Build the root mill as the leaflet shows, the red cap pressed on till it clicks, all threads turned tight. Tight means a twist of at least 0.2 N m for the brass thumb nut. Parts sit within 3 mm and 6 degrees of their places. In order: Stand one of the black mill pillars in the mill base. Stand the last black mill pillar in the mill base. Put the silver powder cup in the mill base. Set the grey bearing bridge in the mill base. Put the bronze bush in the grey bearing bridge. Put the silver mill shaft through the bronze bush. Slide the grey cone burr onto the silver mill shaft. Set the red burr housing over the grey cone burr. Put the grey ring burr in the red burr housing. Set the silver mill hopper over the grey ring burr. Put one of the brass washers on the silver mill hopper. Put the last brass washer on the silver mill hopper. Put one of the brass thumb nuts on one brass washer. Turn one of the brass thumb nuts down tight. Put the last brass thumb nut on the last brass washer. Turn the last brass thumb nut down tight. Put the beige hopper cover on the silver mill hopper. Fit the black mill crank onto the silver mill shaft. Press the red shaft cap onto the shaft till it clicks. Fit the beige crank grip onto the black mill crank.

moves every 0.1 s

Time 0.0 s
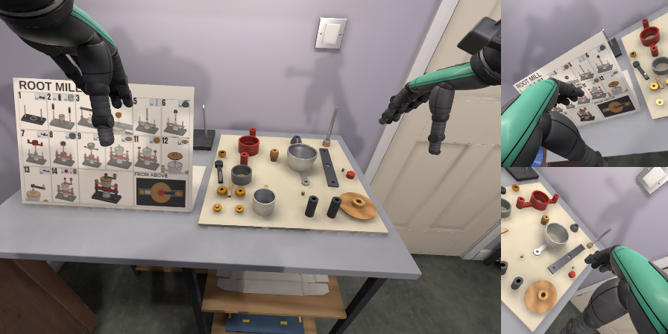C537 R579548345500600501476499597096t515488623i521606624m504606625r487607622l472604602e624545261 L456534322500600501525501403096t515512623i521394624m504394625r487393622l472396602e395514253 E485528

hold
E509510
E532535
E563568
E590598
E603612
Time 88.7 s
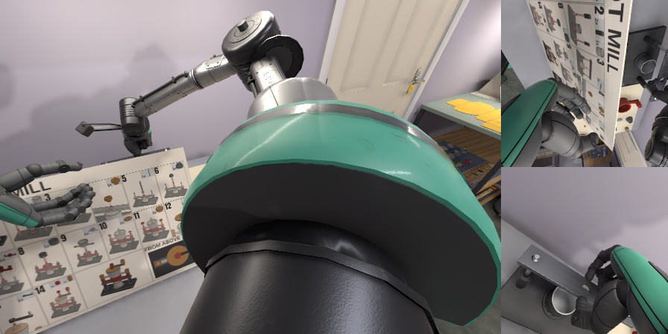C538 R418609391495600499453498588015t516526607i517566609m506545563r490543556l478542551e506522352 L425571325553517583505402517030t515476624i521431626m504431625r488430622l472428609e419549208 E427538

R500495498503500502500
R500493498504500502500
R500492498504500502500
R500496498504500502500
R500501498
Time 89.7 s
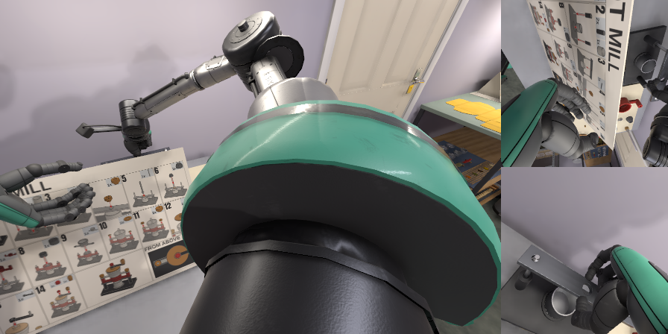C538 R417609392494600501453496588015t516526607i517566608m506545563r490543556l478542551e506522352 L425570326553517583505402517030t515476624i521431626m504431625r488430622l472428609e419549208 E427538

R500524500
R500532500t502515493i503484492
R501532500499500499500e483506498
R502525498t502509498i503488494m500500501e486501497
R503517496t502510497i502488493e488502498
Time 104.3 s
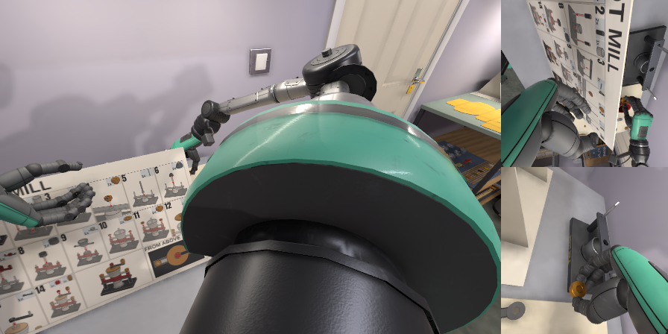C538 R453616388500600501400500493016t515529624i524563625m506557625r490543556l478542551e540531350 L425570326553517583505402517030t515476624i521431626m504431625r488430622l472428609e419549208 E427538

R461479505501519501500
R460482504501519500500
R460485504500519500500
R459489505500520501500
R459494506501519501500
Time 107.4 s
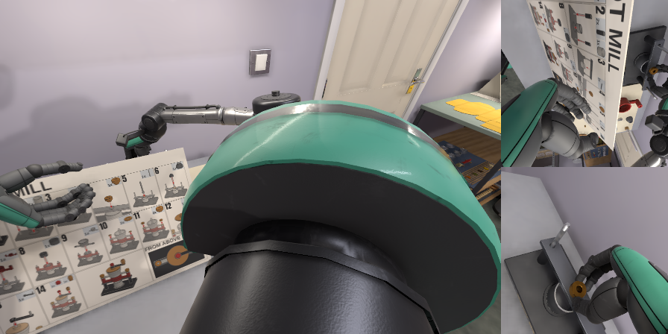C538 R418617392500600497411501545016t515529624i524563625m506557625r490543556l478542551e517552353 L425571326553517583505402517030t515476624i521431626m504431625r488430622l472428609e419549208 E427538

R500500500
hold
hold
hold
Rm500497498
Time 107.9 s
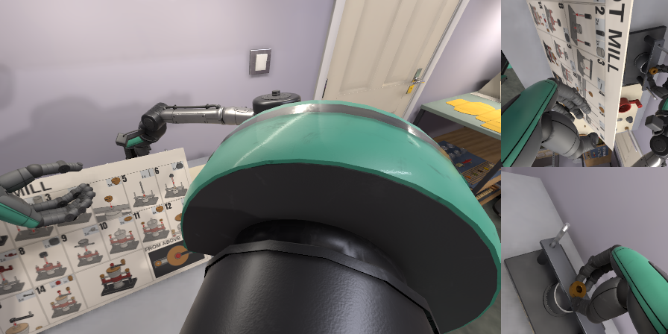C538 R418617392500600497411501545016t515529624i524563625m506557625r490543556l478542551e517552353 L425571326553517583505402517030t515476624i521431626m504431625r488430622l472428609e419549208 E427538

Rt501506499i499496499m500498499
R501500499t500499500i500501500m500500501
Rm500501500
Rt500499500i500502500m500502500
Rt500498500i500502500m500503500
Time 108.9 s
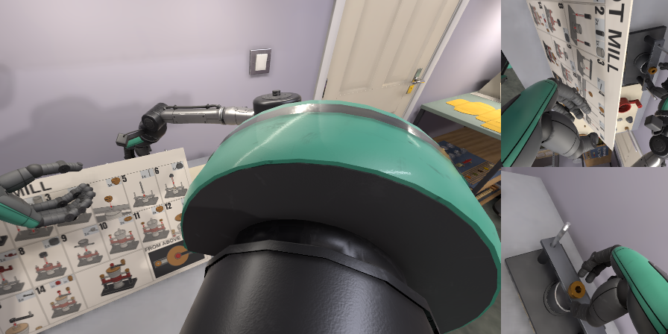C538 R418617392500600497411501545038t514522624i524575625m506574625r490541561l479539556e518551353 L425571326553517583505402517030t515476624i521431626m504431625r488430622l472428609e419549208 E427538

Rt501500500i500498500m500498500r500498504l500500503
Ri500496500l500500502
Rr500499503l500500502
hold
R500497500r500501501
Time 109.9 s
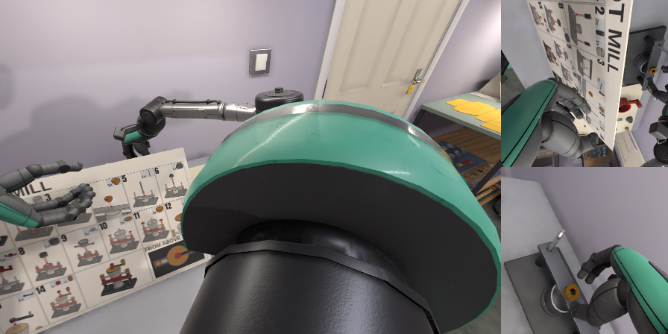C538 R418613392500600497411501545035t515522625i524571625m506572625r490540566l478539560e518550353 L425571326553517583505402517030t515476624i521431626m504431625r488430622l472428609e419549208 E427538

hold
R501499500t500501500
R504495501t500505500i500496500m500495500
R510490504500501500500t500505500
R521483509500504500500t500505500i500496500m500495500
R531477513500508500500i500499500m500499500
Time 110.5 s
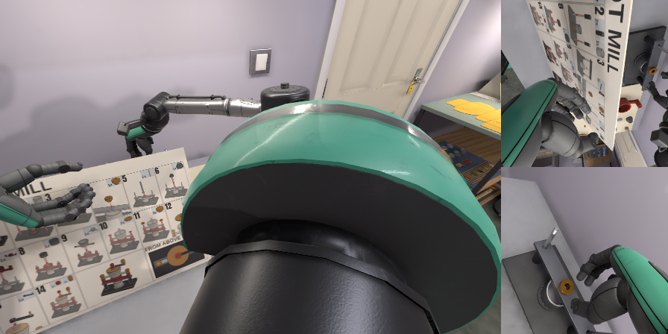C538 R422609394500600497412501547025t515527625i524567625m506567625r490540566l478539560e522547353 L425571326553517583505402517030t515476624i521431626m504431625r488430622l472428609e420549208 E427538

R539474517500511500500t500507498i500497499m500497499r500501498l501500499
R543474520500514499500t500501500i500499500m500499500r500501500l501500500
R545478522500515499500t500504499i500498500m500498499r500500499l500500499
R546482524500515499500t499497501i500500501m500500501r500500501l500500501
R547485526500515500500
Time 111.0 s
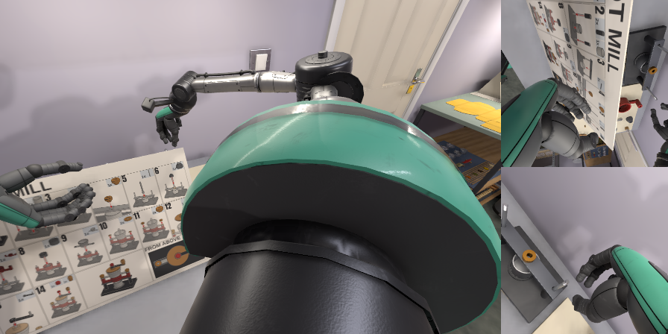C538 R444598404500600498426501567019t515531624i524565625m506565625r490540565l479539559e537532351 L425571326553517583505402517030t515476624i521431626m504431625r488430622l472428609e419549208 E427538

R548488526500515500500
R549490526500515500500t500499500
R549491527500515499500
R549491527501515499500
R548492526501515499500
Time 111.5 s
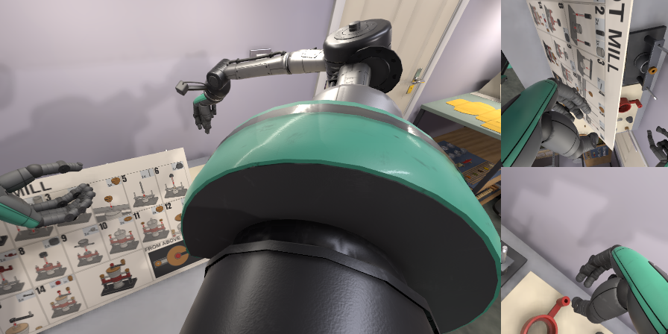C538 R469593418499600499446501584022t515528624i524565626m506565626r490541566l479539560e546521346 L425571326553517583505402517030t515476624i521431626m504431625r488430622l472428609e419549208 E427538

R549491525501516500500
R549491525500516500500
R549490525500515499500
R549491525500515499500
R550491524501515499500
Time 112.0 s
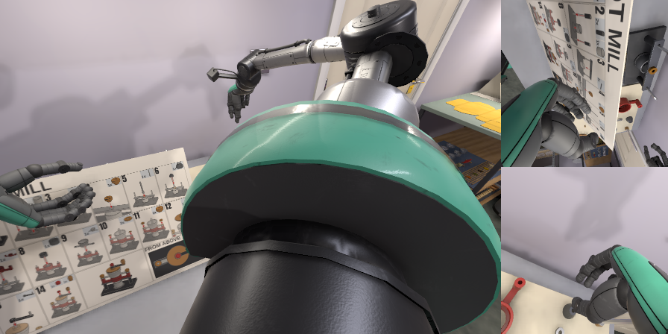C538 R494588431499600499471501596022t515528624i524565626m506565626r490541566l479539560e551516342 L425571326553517583505402517030t515476624i521431626m504431625r488430622l472428609e419549208 E427538

R550493524501515499500
R550494524501515499500
R550497524500515499500
R550502524500515500500
R548508524501515500500
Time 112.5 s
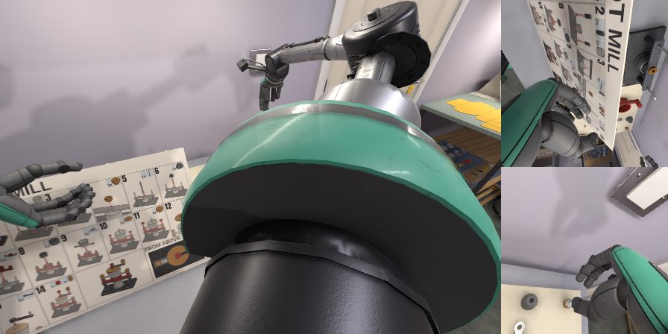C538 R520587444499600499498501600022t515528624i524565626m506565626r490541566l479539560e551517342 L425571326553517583505402517030t515476624i521431626m504431625r488430622l472428609e419549208 E427538

R543515521501511499500
R535520518501507499500
R522520511
R510516505
R502508501
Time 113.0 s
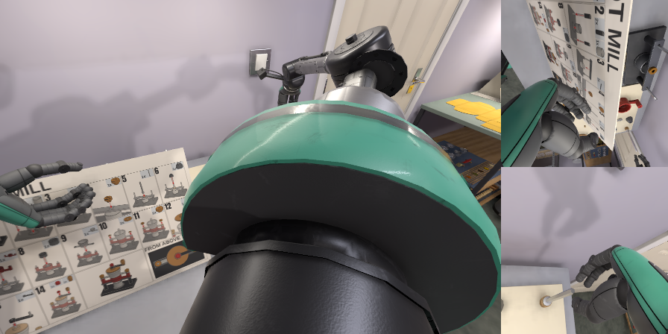C538 R535596451500600500509500600022t515528624i524565626m506565626r490541566l479539560e548525345 L425571325553517583505402517030t515476624i521431626m504431625r488430622l472428609e419549208 E427538

R500502500
hold
hold
R500504500500499500500
R500508501500498500500
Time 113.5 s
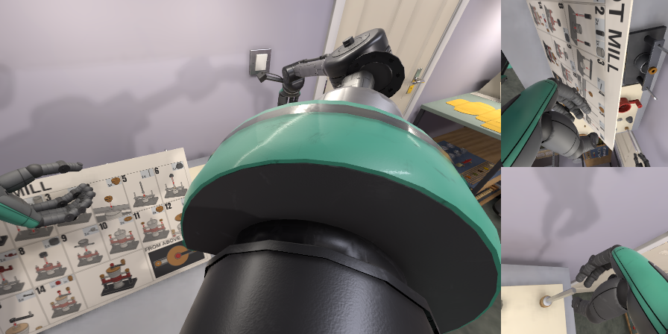C538 R536597451500600500508500600022t515528624i524565626m506565626r490541566l479539560e548525346 L425571326553517583505402517030t515476624i521431626m504431625r488430622l472428609e419549208 E427538

R499514502500496500500
R498519502500495500500
R499521501500496500500
R500520501
R500519500
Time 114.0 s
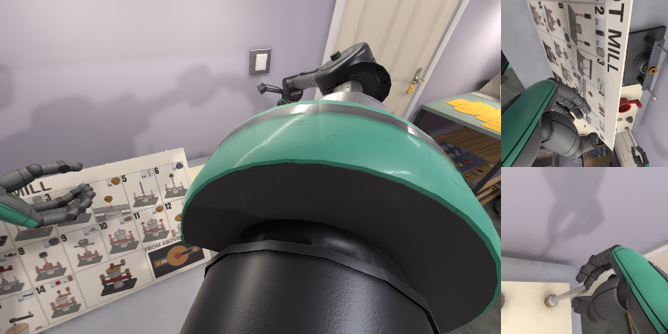C538 R535607452500600500503500600022t515528624i524565626m506565626r490541566l479539560e546531348 L425571326553517583505402517030t515476624i521431626m504431625r488430622l472428609e419549208 E427538

R500518500
R500515500
R500511500
hold
hold
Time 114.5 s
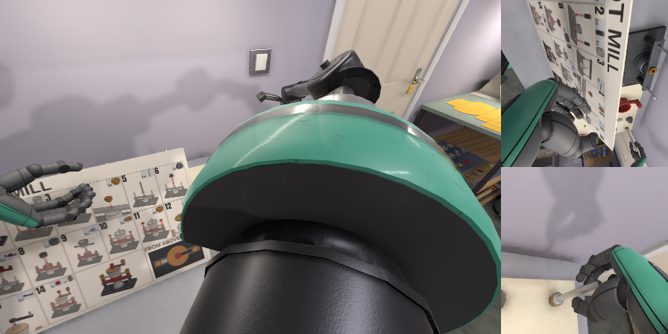C538 R535613452500600500503500600022t515528624i524565626m506565626r490541566l479539560e543534349 L425571326553517583505402517030t515476624i521431626m504431625r488430622l472428609e419549208 E427538

hold
Rt500505500i500494500m500494500
hold
Rt500505500i500494499m500494499
Rt500504500i500494499m500494499
Rt500504500i500495500m500495500
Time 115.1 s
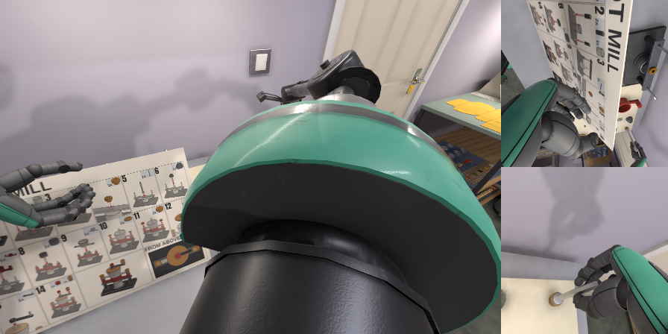C538 R535613452500600500503500600007t515534624i524557625m506556625r490541566l479539560e543534349 L425571326553517583505402517030t515476624i521431626m504431625r488430622l472428609e419549208 E427538

Rt500505500i500496500m500495500
Rt500499500i500497500m500495500
Rt501503499i499498499m500499499l500500499
Rt501507497i499497498m500499498r500500497l500500497
Rt501509497i499498499m500500499
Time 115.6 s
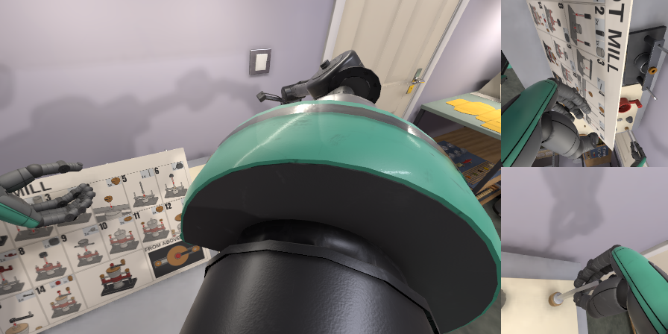C538 R535613452500600500503500600002t515537624i524555625m506553625r490541564l479539558e543534349 L425571326553517583505402517030t515476624i521431626m504431625r488430622l472428609e419549208 E427538

Ri499497499m500498499r500500497l501500497
Rt500506499i499496499r500500497l501501498
Ri499495499m500497499l501501498
Rr500500497l500500498
Rt501507498l500500498
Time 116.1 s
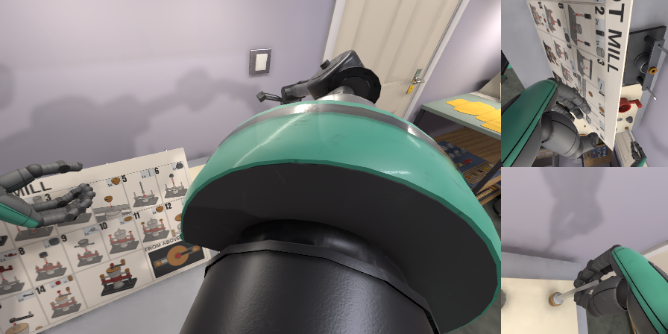C538 R535613452500600500503500600002t515537624i524555626m506553625r491540560l479540554e543534349 L425571326553517583505402517030t515476624i521431626m504431625r488430622l472428609e419549208 E427538

Rr499501497l500500498
Rl500501498
hold
R500499500
R500496500r500501499
R500492500
R500488499
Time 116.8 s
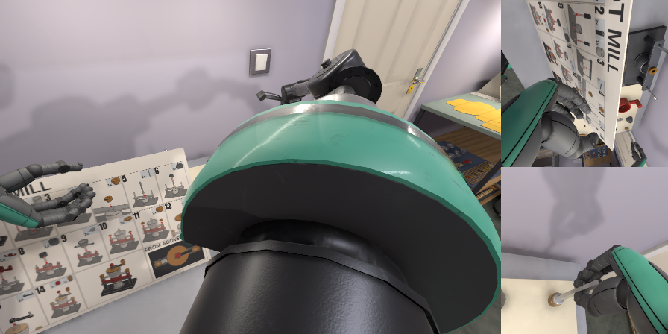C538 R535612452500600500503500600002t515537624i524555626m506553625r490542557l479541552e544533349 L425571325553517583505402517030t515476624i521431626m504431625r488430622l472428609e419549208 E427538

R500487499
R501489499
R500493500
hold
hold
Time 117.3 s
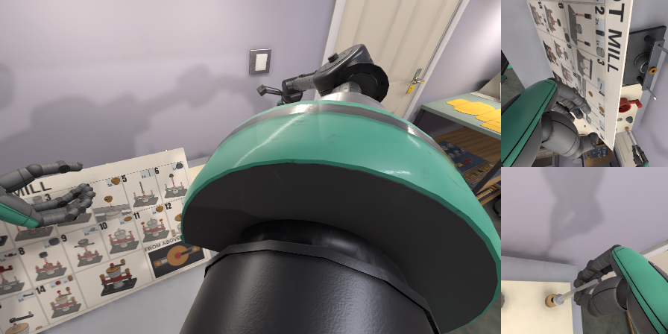C538 R535607452500600500503500600002t515537624i524555626m506553625r490542557l479541552e545531348 L425571326553517583505402517030t515476624i521431626m504431625r488430622l472428609e419549208 E427538

hold
hold
R498492498
R494486496500499500500
R485477490500497500500
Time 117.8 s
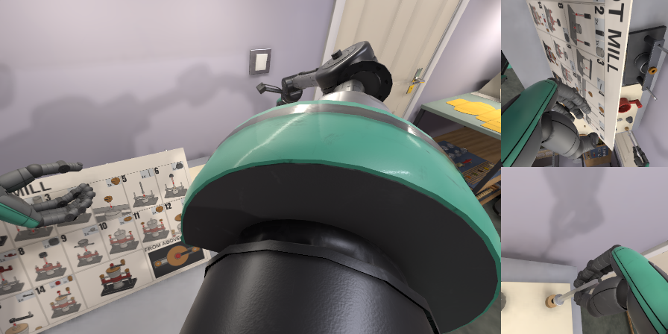C538 R534605451500600500502500600002t515537624i524555626m506553625r490542557l479541552e546529347 L425571325553517583505402517030t515476624i521431626m504431625r488430622l472428609e419549208 E427538

R473472483500493500500
R464470477500490500500
R458472474500487501500
R454476473500486501500
R452479473500486501500
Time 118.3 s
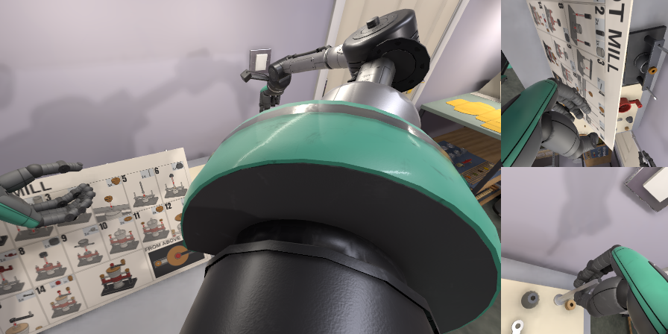C538 R516591441500600501485499599002t515537624i524555626m506553625r490542557l479541552e553518342 L425571326553517583505402517030t515476624i521431626m504431625r488430622l472428609e419549208 E427538

R451483473499486501500
R450486473499486501500
R450487473500486501500
R450488472500487501500
R450487472499487501500
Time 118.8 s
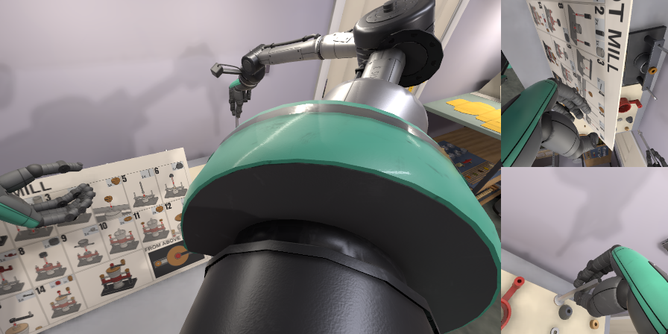C538 R491584427499600502461498592002t515537624i524555626m506553625r490542557l479541552e553514340 L425571326553517583505402517030t515476624i521431626m504431625r488430622l472428609e419549208 E427538

R450487472499486501500
R451486472500486501500
R452486471500486501500
R452486471500486501500
R452487471500486501500
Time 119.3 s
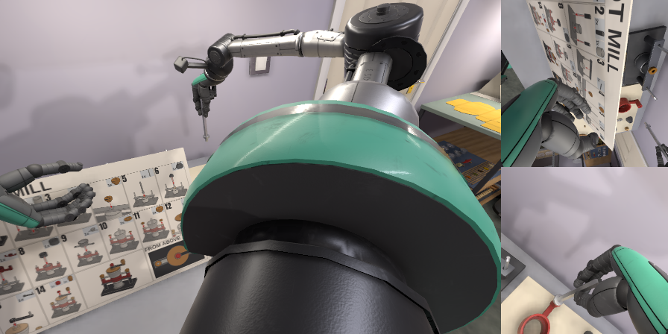C538 R465577413497600501440497580002t515537624i524555626m506553625r490542557l479541552e550517343 L425571326553517583505402517030t515476624i521431626m504431625r488430622l472428609e419549208 E427538

R451489471499487501500
R450492472499487501500
R449497473500486501500i499495498m500499500r500501499
R449503475500486501500
R450511477500487501500
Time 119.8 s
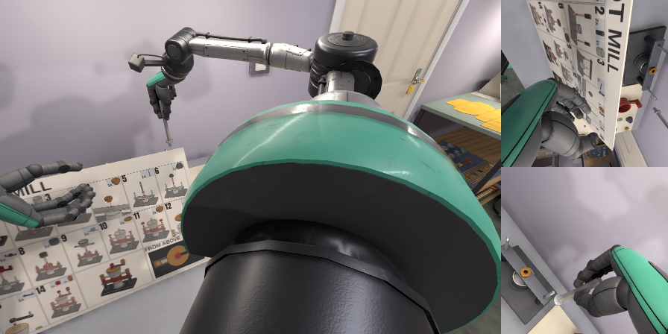C538 R440574399496600500423497563002t515537624i524555626m506554625r490543557l479541552e539528350 L425571326553517583505402517030t515476624i521431626m504431625r488430622l472428609e419549208 E427538

R451518480500487501500t501508498i499494498m500497499
R456525484500490501500
R463528487500493501500
R477524492i499496499m499496498
R489517496500499501500
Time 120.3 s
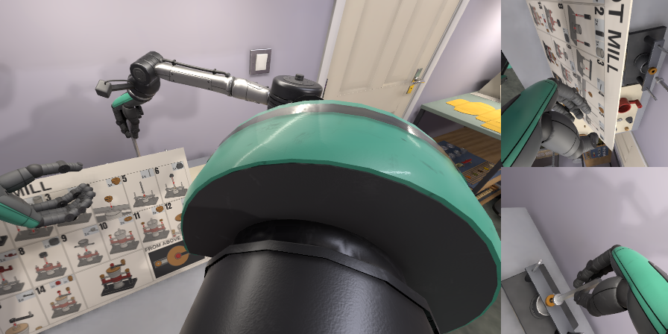C538 R419586391496600499414497550001t515538624i524554626m506553626r490543556l479541552e524545353 L425571325553517583505402517030t515476624i521431626m504431625r488430622l472428609e420549208 E427538

R497508499
hold
hold
hold
R501501499501500501500
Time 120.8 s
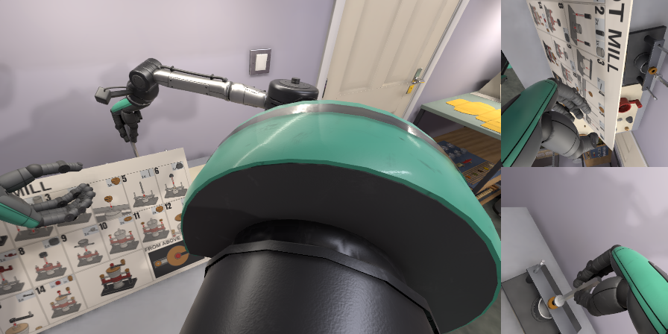C538 R418588391495600499414496551000t515538624i524555626m506552625r490543556l479541552e523545353 L425571326553517583505402517030t515476624i521431626m504431625r488430622l472428609e419549208 E427538

R502503499502499503500i498495498m500498499
R502503499502499503500
R502503500502499503500
hold
hold
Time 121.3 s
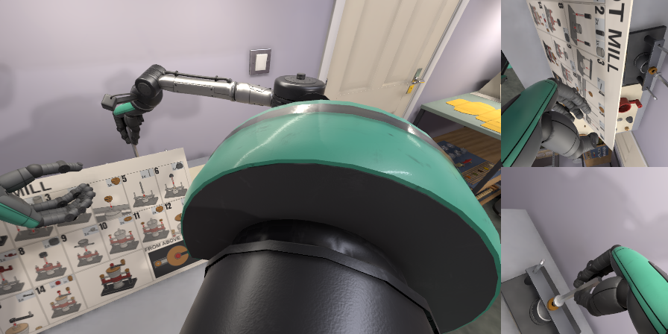C538 R419590391491600502413491549001t515538624i524555626m506553625r490543556l479541552e526543353 L425571326553517583505402517030t515476624i521431626m504431625r488430622l472428609e419549208 E427538

hold
hold
R500501500
R500503500
R500504500
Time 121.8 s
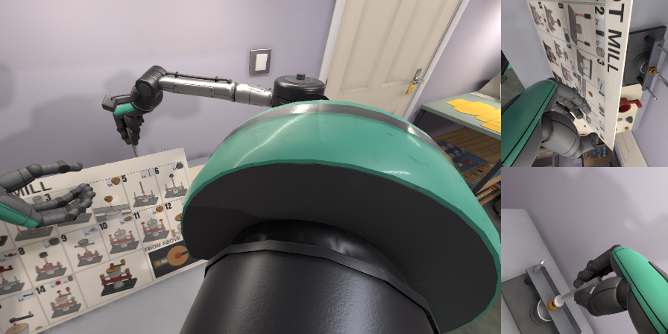C538 R418591391491600502413491549001t515538624i524555626m506553625r490543556l479541552e526544353 L425571326553517583505402517030t515476624i521431626m504431625r488430622l472428609e419549208 E427538

R500504500
R500504499
R501503499
hold
Rt500507497
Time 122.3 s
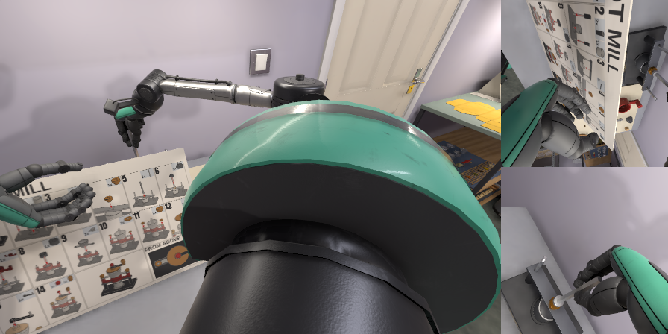C538 R419593391490600502413491549001t515538624i524555626m506553625r490543556l479541552e526544353 L425571326553517583505402517030t515476624i521431626m504431625r488430622l472428609e419549208 E427538

hold
hold
R500502500
R500504500
R500506500
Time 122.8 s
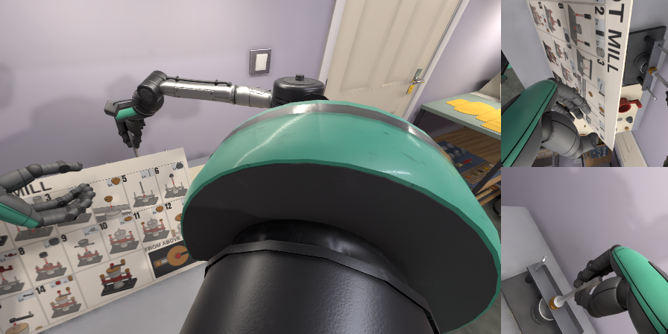C538 R419594391491600502413491549001t514538624i524554626m506552625r490543556l479541552e526544353 L425571326553517583505402517030t515476624i521431626m504431625r488430622l472428609e419549208 E427538

R500505500
R500503499
R500501499
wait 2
Rt500504499i500497499m500499500
Rt500501500i500500501m500499500
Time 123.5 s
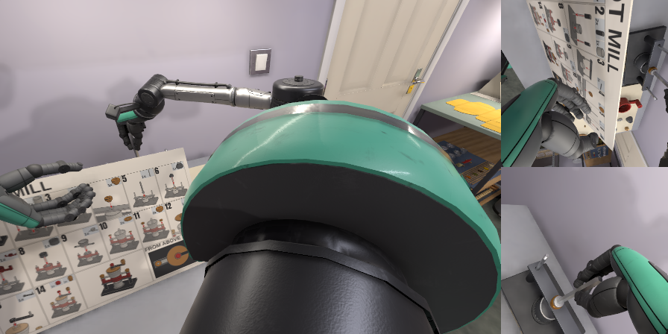C538 R418595391490600502413491549001t514537624i524555626m506553625r490543556l479541552e526544353 L425571326553517583505402517030t515476624i521431626m504431625r488430622l472428609e419549208 E427538

Rt500499500i500501500m500501500
Rt500498500i499502500m500502500
Rt500498500i499502499m500503500
Rt500497500i500503500m500504500
Rt500495500i500507499m500509500r500499502l500499502
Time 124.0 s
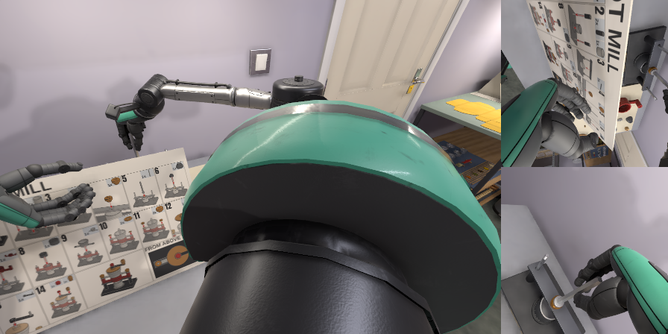C538 R418595391491600502413491549009t514534624i523558626m506557625r490543557l479541552e526544353 L425571326553517583505402517030t515476624i521431626m504431625r488430622l472428609e419549208 E427538

Rm500507500r500497504l500499504
Rt501498500i500503500r500498506l500499503
Rr500499504l501498503
Rm501500500l501499503
Rr500500502
Rr500500502
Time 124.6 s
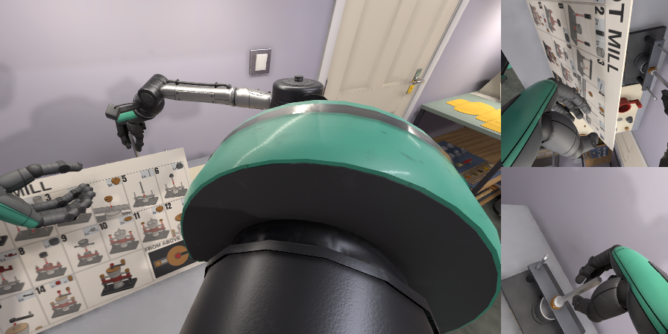C538 R418595391491600502413491549017t515531624i523563626m507562625r490540564l479539558e526544353 L425571326553517583505402517030t515476624i521431626m504431625r488430622l472428609e419549208 E427538

Rr500500502l500500502
R500496500r500500502
R500490500
R500480500
R500469499
R500466500
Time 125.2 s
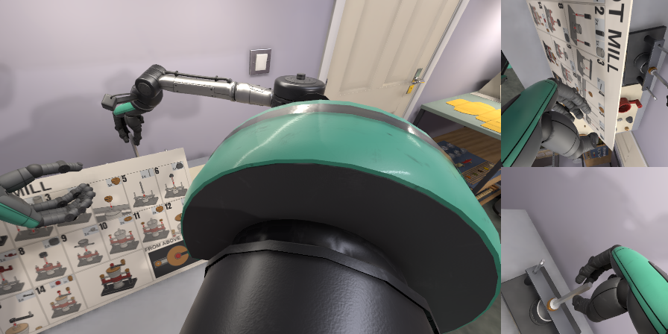C538 R418588391490600502413491549017t515531624i523562626m507562625r490540566l479539560e526543353 L425571326553517583505402517030t515476624i521431626m504431625r488430622l472428609e419549208 E427538

R500473500
R500485500
R500494500
hold
hold
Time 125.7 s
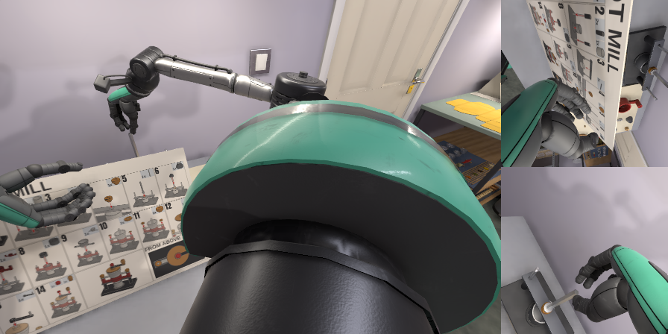C538 R418580391491600502413491549017t515531624i523562626m507562625r490540566l479539560e525543353 L425571326553517583505402517030t515476624i521431626m504431625r488430622l472428609e419549208 E427538

hold
Rt500499500i500502500m500499500
Rt500490502i500513502m499492494
Rt500475502i498528502m498482476
Rt500466500i495534499m499482459
Rt500468497i495528496m500492462
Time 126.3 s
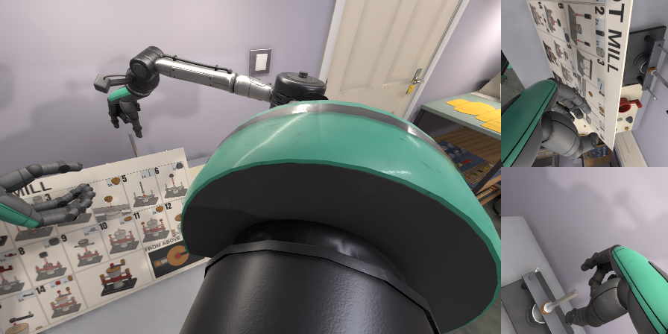C538 R418580391491600502413491549052t515502626i520595627m505542590r490540566l479539560e525543353 L425571326553517583505402517030t515476624i521431626m504431625r488430622l472428609e419549208 E427538

Ri494515496m501499480
Ri496506498m501500493
Rm501501495
hold
R503501501t500504501i500490502
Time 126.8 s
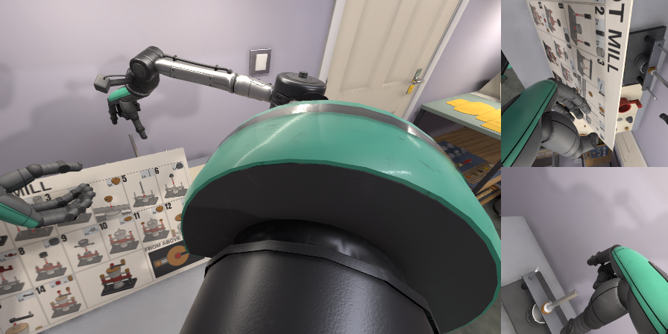C538 R418581391490600502413491549071t515488623i515605624m506544574r490540566l479539560e525543353 L425571326553517583505402517030t515476624i521431626m504431625r488430622l472428609e419549208 E427538

R509503504t500510501i500489501
R516506509500503500500t500513501i500489501
R523509513499509501500t500511498i500489493
R528511516497514501500t500510493i500487487
R531512517497517501500t500512485i500488483
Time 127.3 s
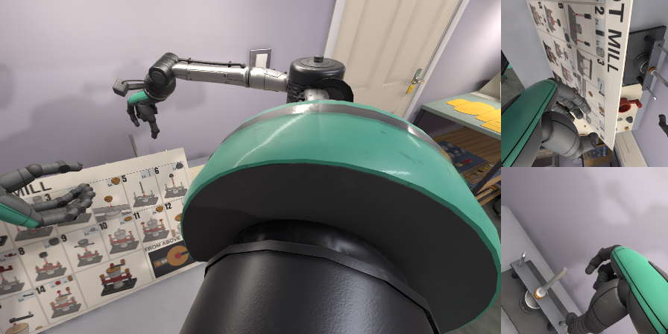C538 R429585397490599501421492561040t515507620i516581615m506544574r490540566l479539560e532535352 L425571326553517583505402517030t515476624i521431626m504431625r488430622l472428609e419549208 E427538

R532513518497519502500t501511485i500497492
R532514518497519502500t500504491i500498495e516482494
R532514518497519502500t499501499i500500499e512487495
R531514517497519502500t499503500i500496499m500500498r500500498l500501498
R532514517497520502500t500501500i500499500m500499500r499500500l500501500
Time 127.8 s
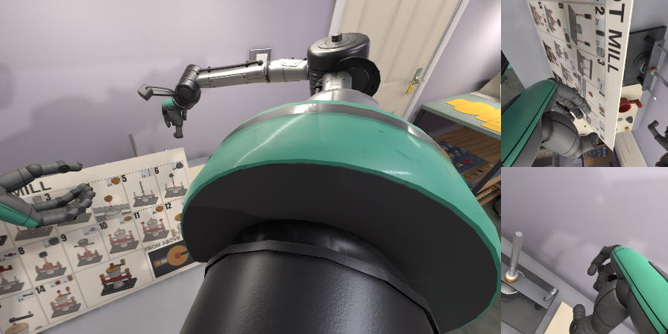C538 R445592406486599499447493584029t515516609i516576608m506544573r490540565l478539559e540526350 L425571326553517583505402517030t515476624i521431626m504431625r488430622l472428609e419549208 E427538

R532514518497520502500t500503498i500498499m500499499r500500499l500500499
R532514517498519502500t501500498i500501499m500500501r500500501l501500501
R532514517498519502500
R532513517498519503500
R532514517499519503500
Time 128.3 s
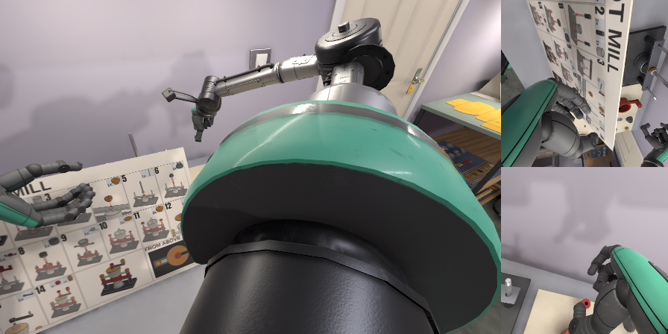C538 R461600415480598501479495598029t516517607i516577607m506544574r490540566l479539560e543522347 L425571326553517583505402517030t515476624i521431626m504431625r488430622l472428609e419549208 E427538

R533514517499519503500
R533514516499520503500
R533513516499520503500
R532513516499519503500
R532513516500519503500
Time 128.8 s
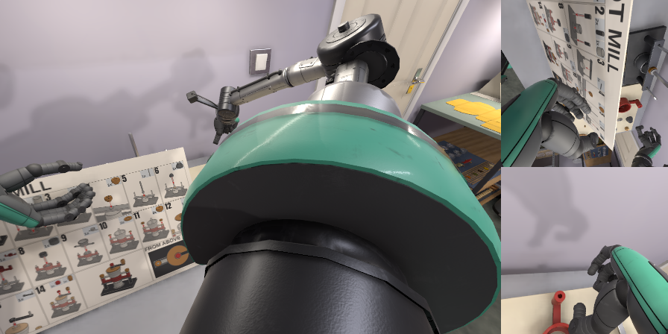C538 R478607424476597506513497599029t516517607i516577607m506544574r490540566l479539560e544521347 L425571326553517583505402517030t515476624i521431626m504431625r488430622l472428609e419549208 E427538

R532514515500519503500
R532514515500519503500
R532515515500519504500
R532516515501520504500
R531517515501520503500
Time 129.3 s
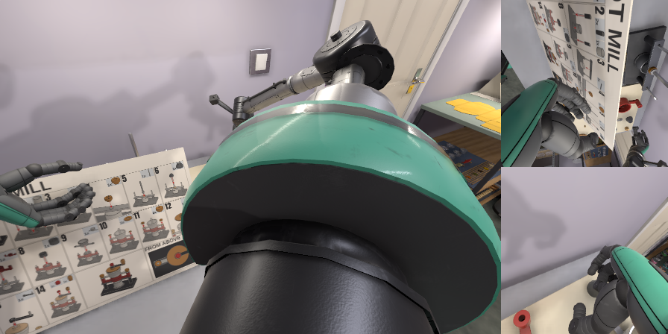C538 R494615432473595516547499588029t516517607i516577607m506544574r490540566l479539560e544523347 L425571326553517583505402517030t515476624i521431626m504431625r488430622l472428609e419549208 E427538

R530518514501519503500
R529520514501519503500
R527523513502517503500
R525527512502513502500
R519526509501508501500
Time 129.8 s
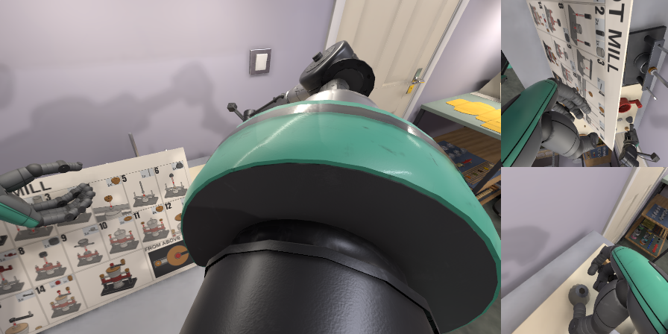C538 R508627439474593525569500572029t516517607i516577607m506544574r490540566l479539560e540531350 L425571326553517583505402517030t515476624i521431626m504431625r488430622l472428609e419549208 E427538

R511521505500504500500
R504513502
R501506500
hold
hold
hold
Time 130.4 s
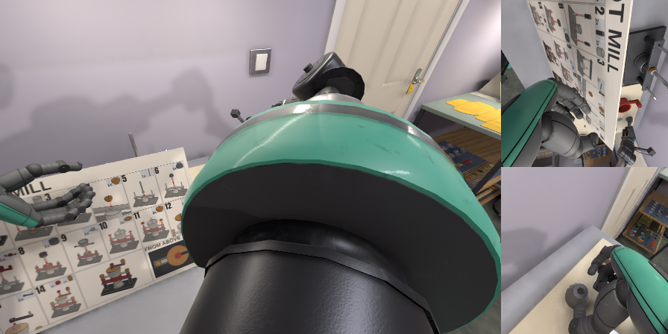C538 R510632440475593525571500571029t516517607i516577607m506544574r490540566l479539560e538535351 L425571326553517583505402517030t515476624i521431626m504431625r488430622l472428609e419549208 E427538

R500500500
R500501500
R500503499
R500505499
R500505500
R500505500
